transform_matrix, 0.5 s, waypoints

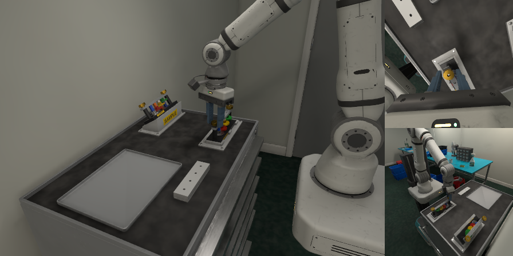R 452 -11 83, 0 0 -100, 91 -42 0, 34. Base. Camera 207 726 457, 36 -81 -46, -92 -40 -2
matrix: 0.416 0.909 0.004 0.452 0.909 -0.416 0.003 -0.011 0.004 0.003 -1.000 0.083; gripper: 0.034
base: 0.000 0.000 0.000

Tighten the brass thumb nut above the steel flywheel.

matrix: -0.595 0.804 0.001 0.452 0.804 0.595 0.000 -0.011 -0.001 0.000 -1.000 0.083
